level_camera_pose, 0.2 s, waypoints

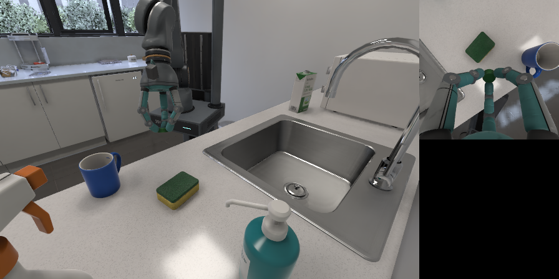R -117 213 447, 4 93 -37, -90 19 38, 22, tips 0 -19 146, 17 9 146, -17 9 146. Camera 542, 0 49 87, 100 -1 0
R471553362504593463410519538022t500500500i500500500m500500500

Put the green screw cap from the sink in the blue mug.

R456553355500593464415518549007t500508496i489494495m510494495
